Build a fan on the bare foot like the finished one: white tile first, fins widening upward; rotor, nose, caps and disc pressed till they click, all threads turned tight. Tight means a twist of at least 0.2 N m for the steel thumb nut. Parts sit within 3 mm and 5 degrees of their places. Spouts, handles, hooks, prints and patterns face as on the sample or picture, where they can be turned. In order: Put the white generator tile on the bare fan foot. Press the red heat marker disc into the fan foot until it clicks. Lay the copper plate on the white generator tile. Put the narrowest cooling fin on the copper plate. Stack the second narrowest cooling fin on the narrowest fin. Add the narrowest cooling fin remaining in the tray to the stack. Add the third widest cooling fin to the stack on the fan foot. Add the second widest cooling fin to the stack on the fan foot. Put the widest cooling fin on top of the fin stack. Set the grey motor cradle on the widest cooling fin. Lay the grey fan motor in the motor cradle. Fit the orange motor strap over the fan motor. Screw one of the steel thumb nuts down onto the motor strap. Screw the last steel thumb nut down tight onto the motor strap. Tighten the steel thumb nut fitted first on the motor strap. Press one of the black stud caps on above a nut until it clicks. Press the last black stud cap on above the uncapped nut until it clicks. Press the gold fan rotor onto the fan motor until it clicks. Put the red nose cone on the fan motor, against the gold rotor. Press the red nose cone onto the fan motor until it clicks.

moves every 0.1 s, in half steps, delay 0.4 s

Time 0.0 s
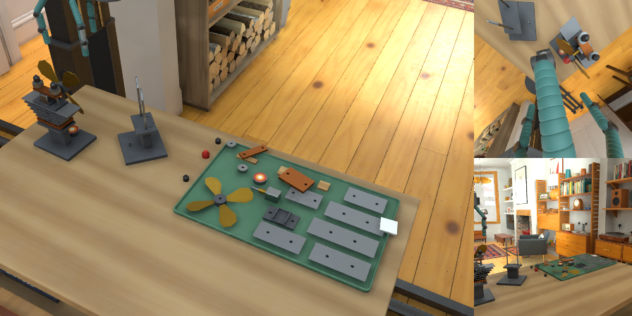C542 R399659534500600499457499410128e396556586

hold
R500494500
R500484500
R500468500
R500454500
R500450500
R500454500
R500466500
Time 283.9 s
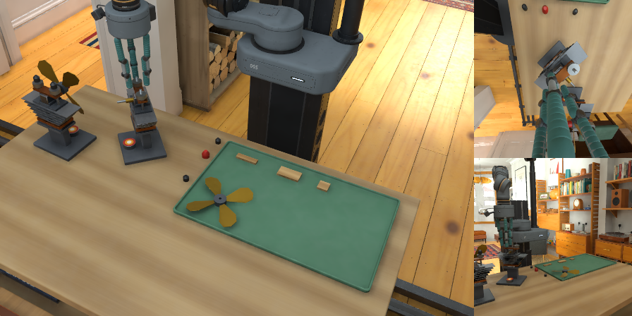C542 R440673517500600500532500405035e477576556

R500500500500550500500
R500500500500576500500
R500500498502596500500
R500500500502606498500
R500500500500608500500
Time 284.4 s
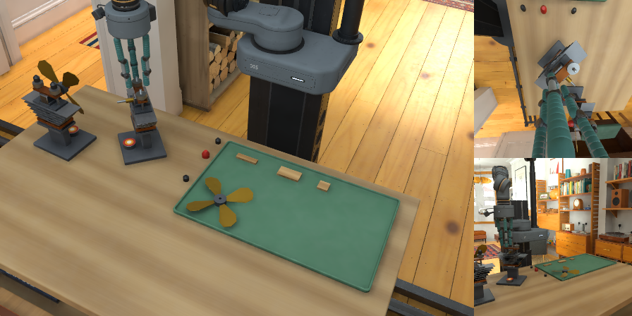C542 R440673518500600500525500403034e476576557

R500500500502608500500
R500500500502608500504
R500500500502610500500
R500500500502608500500e498504502
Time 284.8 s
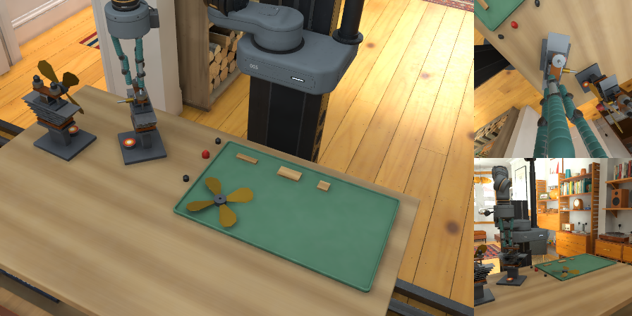C542 R440673518501600500449500414024e477576557

R500500502502608500500
R500500502500604500500
R500500502500578500500
R500500502500552500500
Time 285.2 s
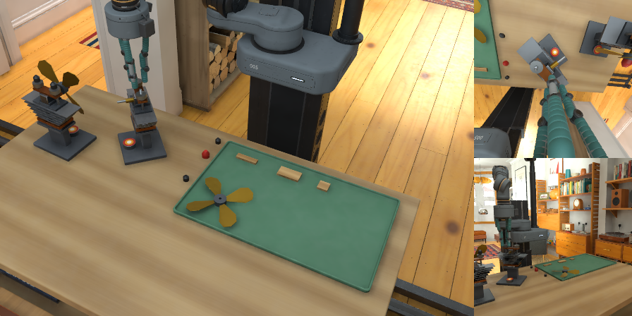C542 R440673517500600500402500479024e477576556

R502500502500538500500
R502500502502536500500
R502500502502536500500
R502500502500540498500
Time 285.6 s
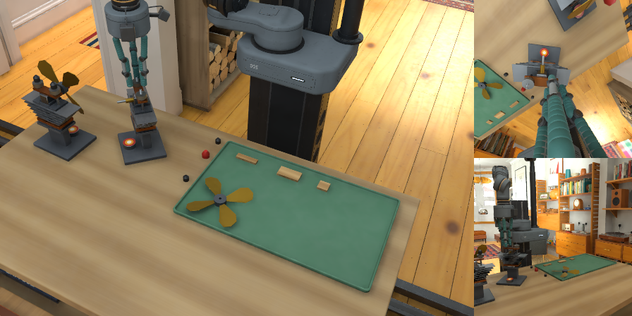C542 R440673517500600500408500540024e477576556

R502500502500566498500
R502500502502594498500
R502500502502604498500
R502500502502608498500
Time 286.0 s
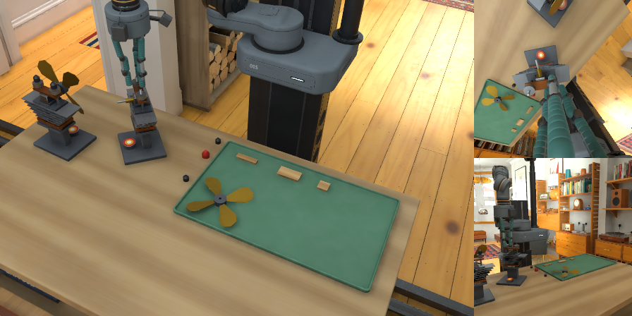C542 R440673517500600500426500567024e477575556

R502500502502608500500
R502500502504608499500
R502500502504608499500e498502498
R502500500502608500500
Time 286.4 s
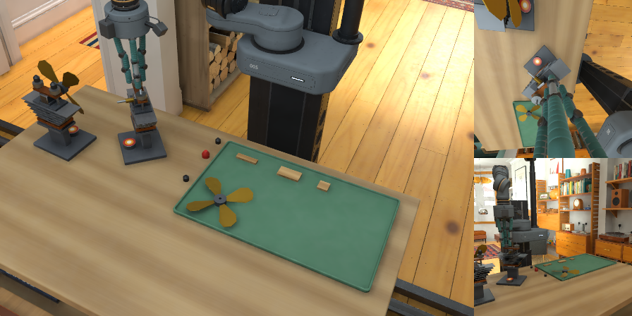C542 R439673517500600499486501599024e477575556

R502500502502608500500
R502500500502608500500
R502500500502610498500
R502500500502604498500
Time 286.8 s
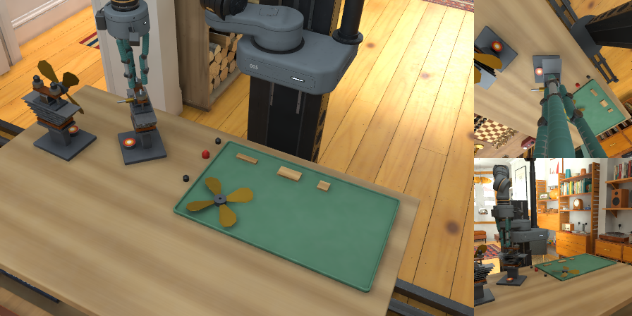C542 R439674517501600500555500583024e477575555

R502500500502578500500
R502500500502550500500
R502500500502538500500
R502500500502536500500
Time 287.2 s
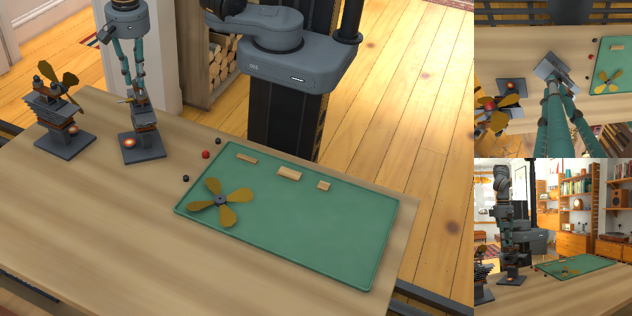C542 R439674518501600499600499506024e478574554

R502500500500536498500
R502500500500540498500e496504501
R502500500502566500500
R502500500502586500500
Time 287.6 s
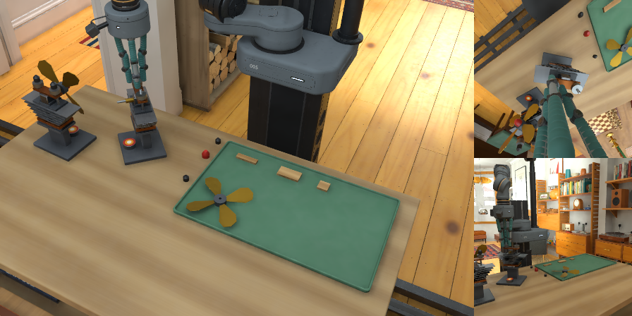C542 R439674518500600500595500470024e478574554

R500500500502560498500
hold
hold
R500500500500500500500
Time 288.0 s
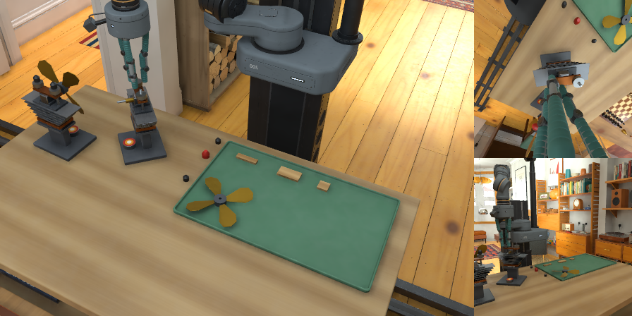C542 R440674518500600500572500431024e479574553

hold
R500500500500496500510
R500500500500478500500
R500500500500454500500
R500500500498424500500
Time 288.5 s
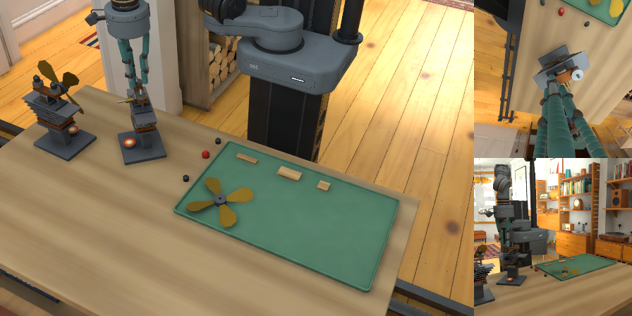C542 R440674518501600500559500419024e478574553

R500500500498402500500
R500500500498394500500
R500500500498394500500
R500500500498394500500
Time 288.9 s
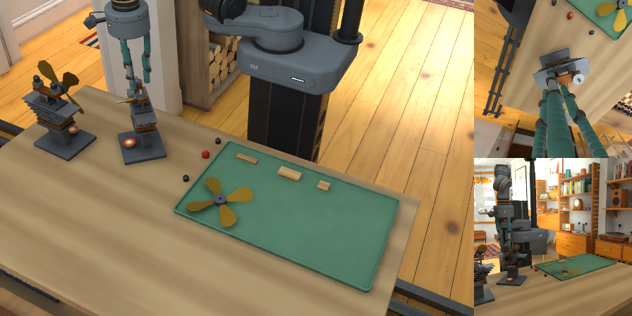C542 R440674518501600500583499444035e478574553

R500500500498392500500e495504509
R500500500498392500500
R500500502498394500500
R500500500498394500500
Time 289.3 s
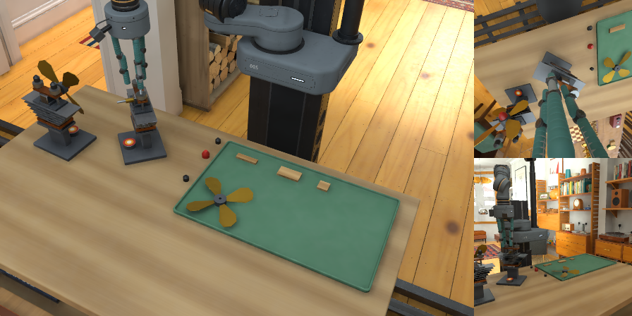C542 R440674518501600500599499511034e478574554

R500500498498392500500
R500500500498394500500
R500500500498394500500
R500500500498392500500
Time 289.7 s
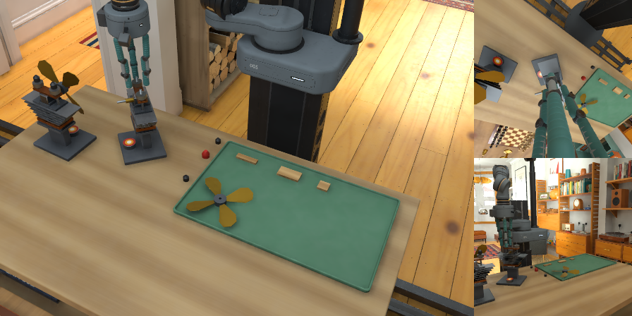C542 R440674518501600500551500586034e477575555

R500500500498392500500
R500500500498392500500
R500500500500394500500
R500500500500394500500e499506506
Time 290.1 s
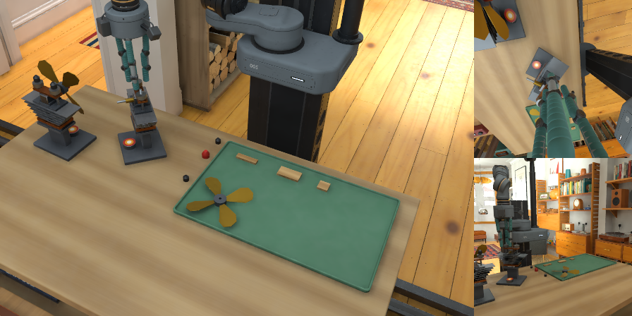C542 R440674518501600500483500598034e477575555

R500500500498392500500
R500500502498392500500
R500500500498392500500
R500502498498394500500
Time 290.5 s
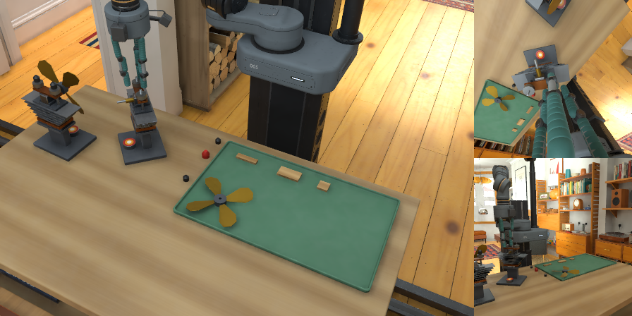C542 R440674518501600500416500554034e477575555

R500500500498394500500
R500500500500392500500
R500500500500392500500
R500500500498394500500
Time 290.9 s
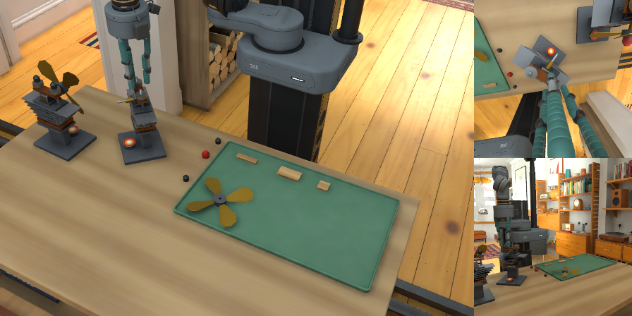C542 R440674518500600500403500476034e477576557

R500500500498400500500
R502500500500438500500
R500500500500480500500
hold
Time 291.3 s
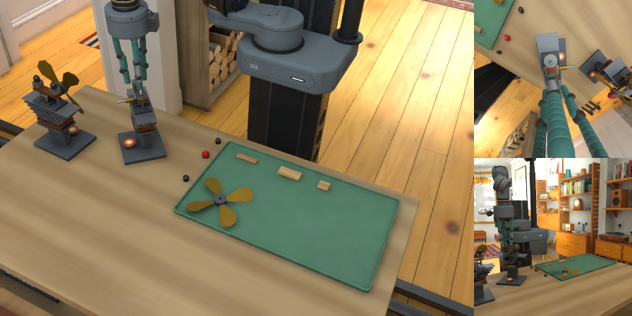C542 R440674517501600500460500408034e476576557

hold
R500500500500524500484
R500500500502550500500
R500500500502574500500e500504502
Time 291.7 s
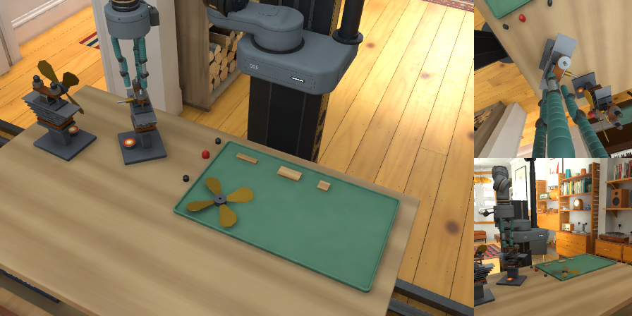C542 R440674517501600500488500401034e476576556

R500500500502594500500
R502500502500606500500
R502500502502608500500
R502500502502606500500
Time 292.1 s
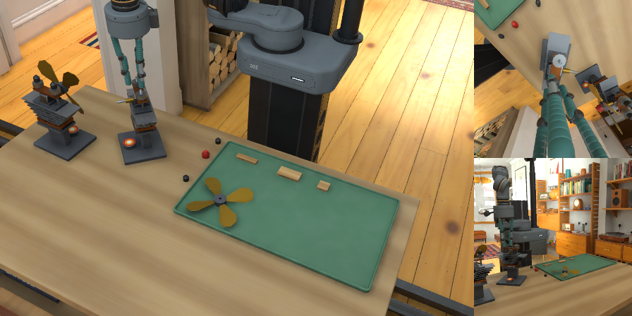C542 R439674517501600500455500411025e476576556

R502500502502608500500
R502500502502608498500
R502500502502608498500
R502500500502608500500e498502502
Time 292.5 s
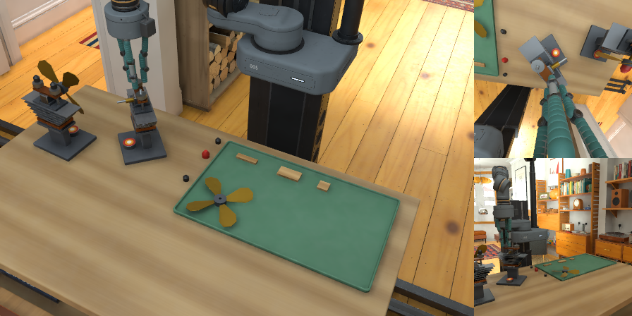C542 R439674517500600500408500461024e476576556

R502500500502600500500
R502500500500570498500
R502500500500536498500
R502500500500520500500
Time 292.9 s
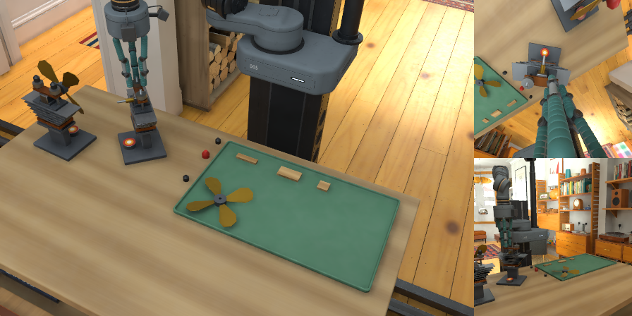C542 R439674517500600500408500540024e477575556

R502500500500518500500
R502500500500518500500
R502500500500520500500
R502500500500532500500
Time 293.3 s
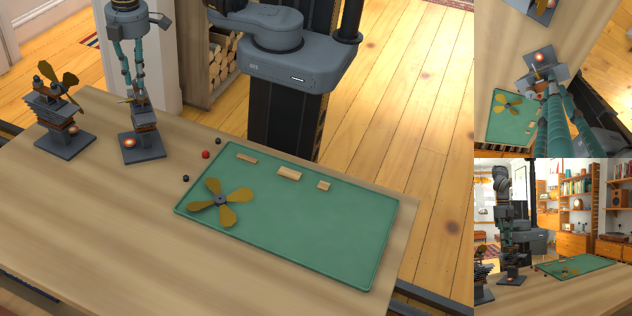C542 R439674518500600500435500576024e476576556

R502500500502546498500
R502500500502552498500
R502500500500552500500
R502500500500552500500
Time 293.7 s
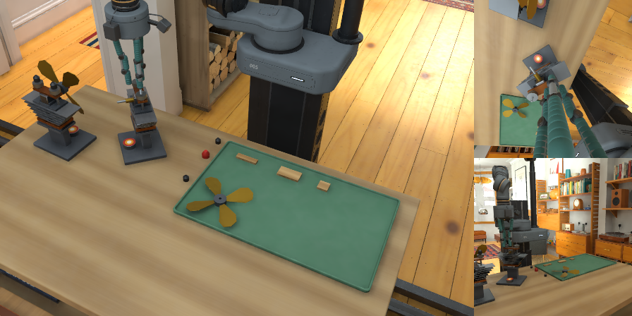C542 R439674518500600500447500585024e477575556

R502500500502552500500
R502500500502554500500
R502500500500554500500
R502500500500552498500
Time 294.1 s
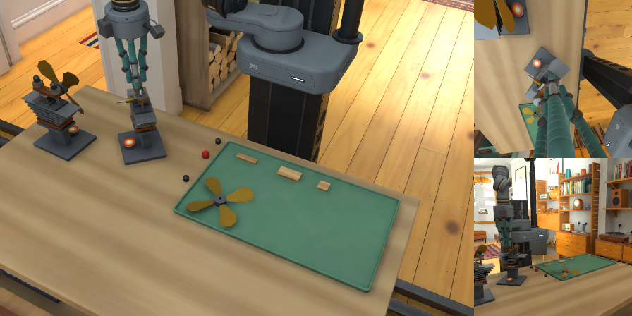C542 R439674518500600500483500599024e477575556

R502500500500552498500
R502500500502554500500
R502500500502554500500
R500500500500552498500
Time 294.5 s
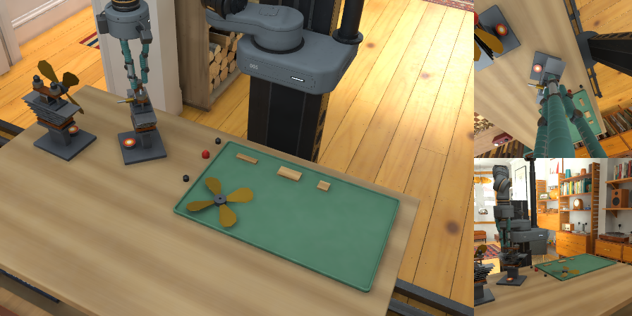C542 R440674518500600500523500597024e477575556

R500500500500550498500
R500500500500538500500
R500500500502526500500
R500500500502520500500
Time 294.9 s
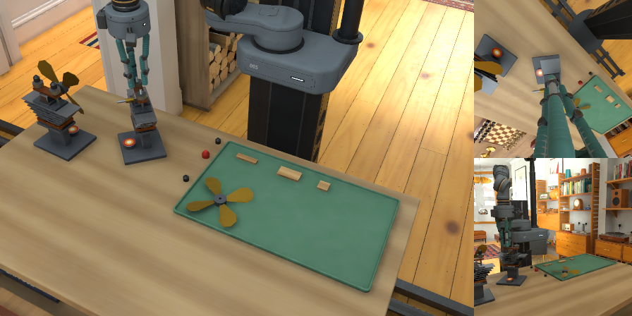C542 R440674518500600500559500580024e477574555

R500500500500496500500
R500500500498488500500
hold
hold
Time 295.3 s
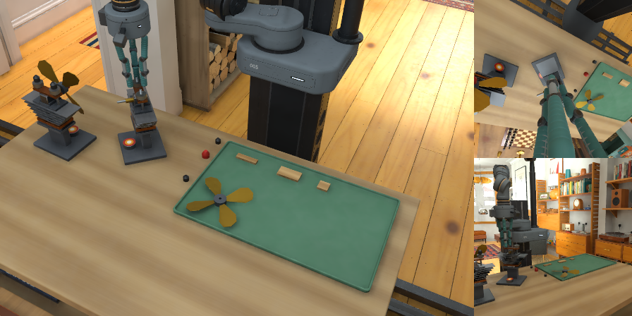C542 R440674518500600500577500564025e477574554

hold
R500500500500510500500
R500500500500520500500
R500500500500522500500
R500500500500524500500
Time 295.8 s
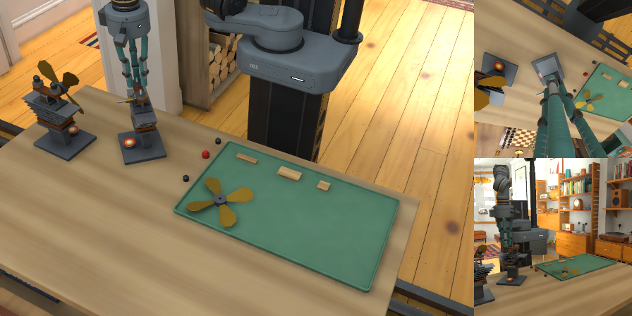C542 R440674518500600500575500566024e477574555

R500500500500522500500
R500500502502520500500
R500500502502516500500
R500500502500514500500
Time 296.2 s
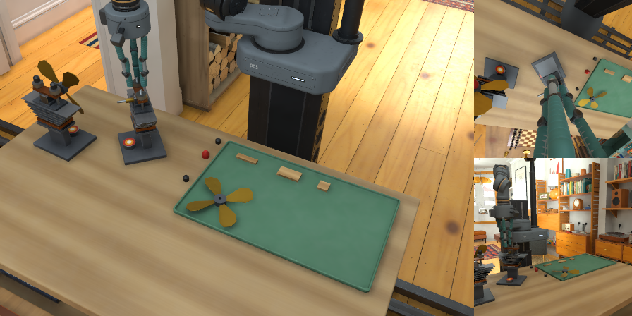C542 R440674517500600499581500559025e477574555

hold
hold
hold
R500500502500502498510
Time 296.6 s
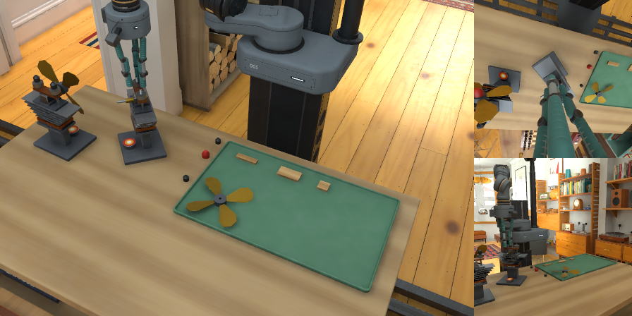C542 R440674517500600500588500548024e478574554

hold
R500500502
hold
hold
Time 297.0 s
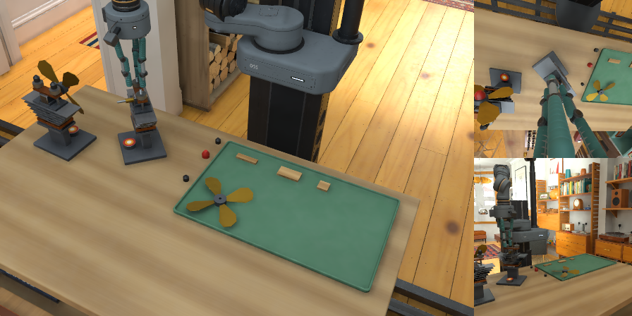C542 R440674517500600499589500545025e478574554

hold
hold
R500486500
R500470498
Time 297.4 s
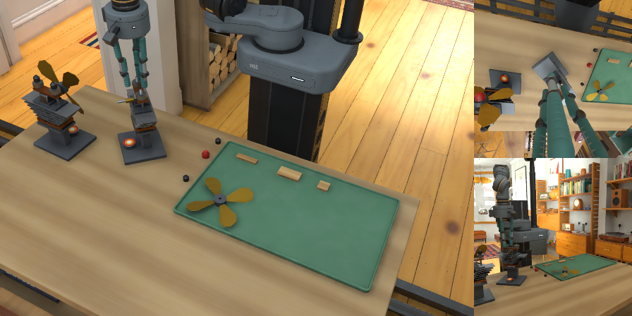C542 R440674518501600499590500544035e477574554

R505448495
R512434486
R532444464502502500500
R551468443502504500500
R566502425502504500500
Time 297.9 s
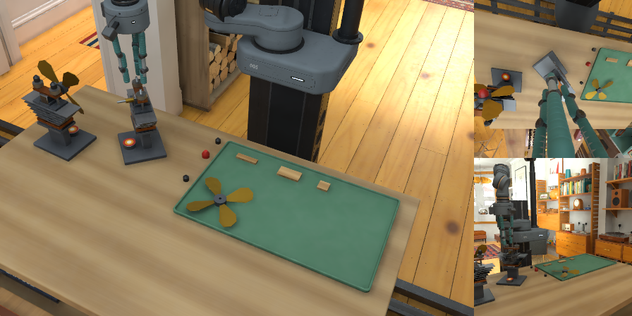C542 R440669517501600499590500544035e478573555

R573532418502504500492
R571558422500506500500
R564574429500506500500
R554588440500506500500e494518434
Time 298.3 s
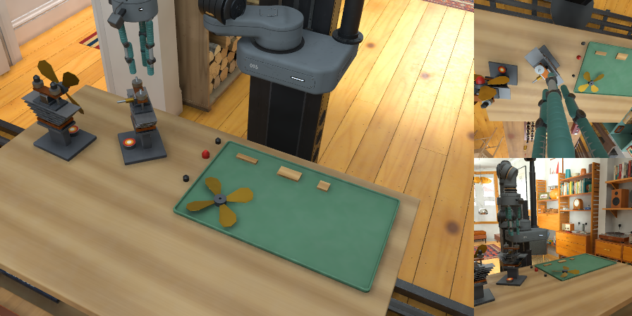C542 R448659508500600499591500542035e483572554

R547598447498506500500
R537606459498506500500
R529608468498506500500
R522604477
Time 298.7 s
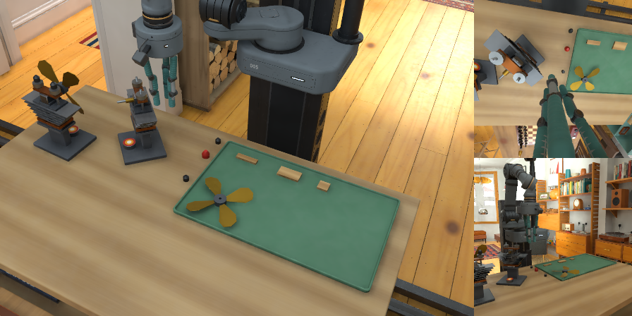C542 R464676489499600501592500538027e485574536

R512594486496504499500
R505578495
R500560500
R498540500
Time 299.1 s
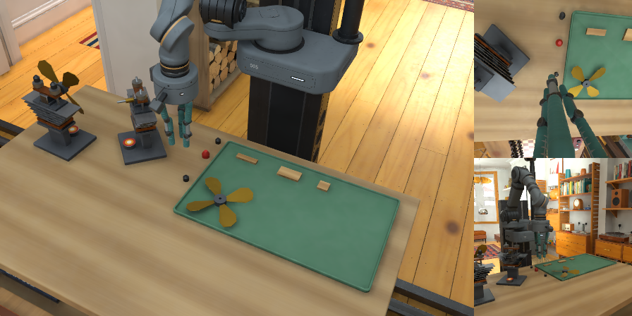C542 R471699482500600502594500535027e483582519

R498524500
R500512500
hold
hold
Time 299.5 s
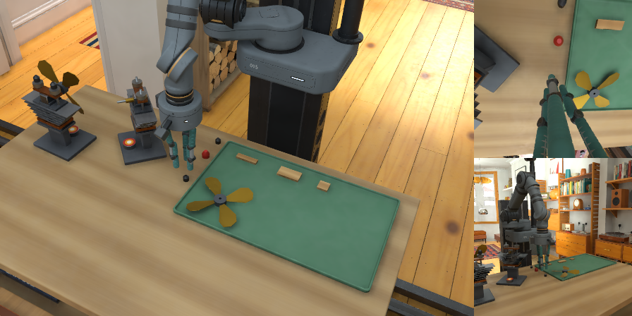C542 R472713481500600500594500533027e481589511

hold
hold
R500500498500510500500
R501500496502522500500
R501502492502538500500
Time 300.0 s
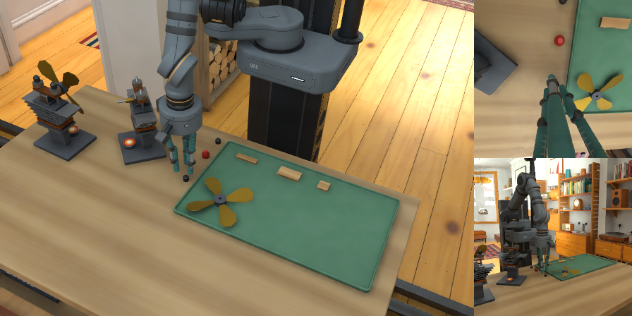C542 R472714481500600500594500533027e481590510

R504502488500552500500
R506502489500552502500e506506499
R504502490500542502500e505506497
R503502494500528500500e501506494
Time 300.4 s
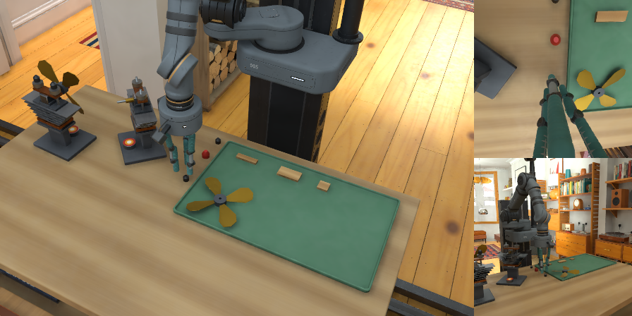C542 R472714480500600501599500517027e481590509

R501502496500518500500
hold
hold
hold
